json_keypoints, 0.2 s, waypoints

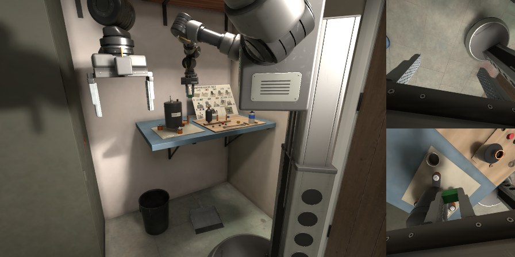R 443 -524 226, 0 0 -100, -100 -1 0, 26. L 401 300 283, 0 0 -100, -73 -69 0, 110. Base. Camera 145 687 356, 22 -93 -28, -97 -22 -3
{"right": {"points": [443.0, -524.1, 345.5, 466.1, -523.8, 225.5, 419.7, -524.1, 225.6]}, "left": {"points": [401.3, 300.3, 403.4, 354.1, 255.3, 283.5, 448.7, 344.4, 283.3]}, "base": [0.0, 0.0, 0.000]}

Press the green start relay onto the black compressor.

{"right": {"points": [517.7, -460.9, 400.5, 526.9, -456.1, 280.5, 508.9, -464.9, 280.5]}, "left": {"points": [401.2, 300.3, 403.3, 354.2, 255.2, 283.4, 449.0, 344.2, 283.3]}}
